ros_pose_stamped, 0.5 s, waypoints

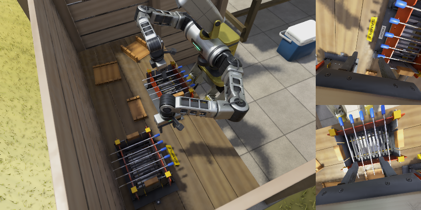R 351 37 244, -17 1 -99, 5 100 0, 60. L 475 337 207, 0 0 -100, 100 -5 0, 60. Base. Camera 688 748 1096, -22 -51 -83, -90 44 -4
right_pose: {position: {x: 0.3513, y: 0.0373, z: 0.2438}, orientation: {x: -0.027, y: -0.996, z: -0.003, w: 0.084}}
right_gripper: {position: 0.0601}
left_pose: {position: {x: 0.4750, y: 0.3369, z: 0.2069}, orientation: {x: -0.725, y: -0.689, z: -0.002, w: 0.000}}
left_gripper: {position: 0.0602}
base: {forward: 0.0000, left: 0.0000, turn_left: 0.000}

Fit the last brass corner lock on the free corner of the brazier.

right_pose: {position: {x: 0.4299, y: -0.0545, z: 0.2511}, orientation: {x: -0.026, y: -0.999, z: 0.000, w: 0.032}}
left_pose: {position: {x: 0.4750, y: 0.3370, z: 0.2068}, orientation: {x: -0.725, y: -0.689, z: -0.002, w: 0.000}}
